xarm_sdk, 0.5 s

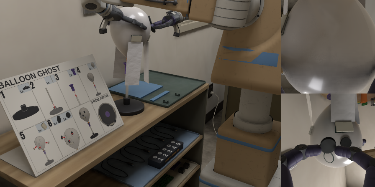R 522 -166 332, 30 92 -25, -92 35 16, 20, tips 0 -19 130, 0 18 130. L 544 -12 360, 1 -86 -51, 100 1 0, 126, tips 0 89 136, 0 -86 138. Base. Camera -241 1013 560, 53 -77 -36, -82 -57 0
right.set_servo_cartesian([521.7, -165.8, 331.9, 147.0, 72.5, -142.6])
right.set_gripper_position(132)
right.move_thumb(0.0, -18.5, 130.0)
right.move_index(0.0, 17.6, 130.4)
left.set_servo_cartesian([543.7, -12.3, 359.6, 179.8, 59.2, 90.4])
left.set_gripper_position(850)
left.move_thumb(0.0, 89.1, 136.3)
left.move_index(0.0, -86.5, 138.2)
base.move(0.0, 0.0, 0.0)

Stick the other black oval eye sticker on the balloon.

right.set_servo_cartesian([537.3, -160.0, 387.4, 13.0, 87.3, -261.2])
right.set_gripper_position(34)
right.move_thumb(0.0, -12.1, 126.7)
right.move_index(0.0, 7.5, 125.4)
left.set_servo_cartesian([544.4, -12.2, 358.9, 180.1, 59.2, 90.7])
left.move_thumb(0.0, 80.8, 140.7)
left.move_index(0.0, -71.7, 144.8)
